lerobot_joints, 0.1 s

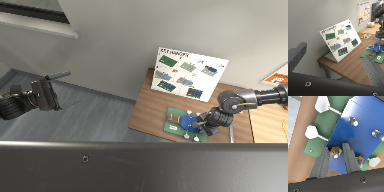R joints 72 52 -124 127 -54 -36 -137, 291 -329 57, 0 0 -100, 92 40 0, 27. L joints -30 58 23 130 -32 28 -147, 379 295 356, 47 -88 -7, -83 -41 -39, 110. Torso joints 886. Base. Camera 116 1 745, 50 0 -87, 1 -100 0
{"right_j1.pos": 72.1, "right_j2.pos": 51.6, "right_j3.pos": -123.9, "right_j4.pos": 126.5, "right_j5.pos": -54.3, "right_j6.pos": -36.3, "right_j7.pos": -137.2, "right_grip.pos": 25, "left_j1.pos": -30.0, "left_j2.pos": 58.2, "left_j3.pos": 23.1, "left_j4.pos": 129.6, "left_j5.pos": -31.7, "left_j6.pos": 28.0, "left_j7.pos": -147.1, "left_grip.pos": 100, "t1.pos": 885.9, "forward.pos": 0.0, "left.pos": 0.0, "turn_left.pos": 0.0}

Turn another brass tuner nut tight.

{"right_j1.pos": 73.2, "right_j2.pos": 51.1, "right_j3.pos": -125.3, "right_j4.pos": 126.5, "right_j5.pos": -53.7, "right_j6.pos": -35.7, "right_j7.pos": -148.4, "right_grip.pos": 25, "left_j1.pos": -30.0, "left_j2.pos": 58.2, "left_j3.pos": 23.2, "left_j4.pos": 129.7, "left_j5.pos": -31.7, "left_j6.pos": 27.9, "left_j7.pos": -147.0, "left_grip.pos": 100, "t1.pos": 885.3, "forward.pos": 0.0, "left.pos": 0.0, "turn_left.pos": 0.0}
